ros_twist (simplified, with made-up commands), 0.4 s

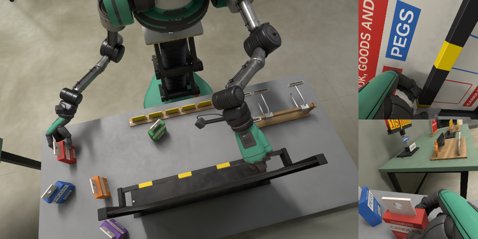R 474 -563 801, 76 6 -65, 7 -100 -1, 23, tips 16 27 124, 24 65 125, 6 65 125, -10 40 64, -21 39 57. L 718 121 1002, 21 53 -82, -98 12 -17, 14, tips 15 -29 124, 23 -58 125, 6 -57 125, -10 -43 56, -22 -42 51. Base. Camera 792 -119 1605, -38 6 -92, 22 98 -3

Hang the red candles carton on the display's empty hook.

right_twist: {linear: {x: 0.003, y: 0.007, z: 0.022}, angular: {x: 0.00, y: 0.00, z: 0.01}}
right_gripper: {position: 0.008}
right_thumb: {thumb_x: 0.000, thumb_y: 0.000, thumb_z: 0.000}
right_index: {index_x: 0.000, index_y: -0.004, index_z: -0.001}
right_middle: {middle_x: -0.001, middle_y: -0.002, middle_z: 0.001}
right_ring: {ring_x: 0.000, ring_y: 0.000, ring_z: -0.007}
right_little: {little_x: 0.000, little_y: 0.000, little_z: -0.008}
left_twist: {linear: {x: 0.000, y: 0.000, z: 0.000}, angular: {x: 0.00, y: 0.00, z: 0.00}}
left_gripper: {position: 0.000}
left_thumb: {thumb_x: 0.001, thumb_y: 0.022, thumb_z: 0.009}
left_index: {index_x: 0.002, index_y: -0.009, index_z: 0.003}
left_middle: {middle_x: 0.002, middle_y: -0.010, middle_z: 0.007}
left_ring: {ring_x: 0.000, ring_y: 0.000, ring_z: 0.000}
left_little: {little_x: 0.000, little_y: 0.000, little_z: 0.000}
cmd_vel: {linear: {x: 0.000, y: 0.000}, angular: {z: 0.000}}
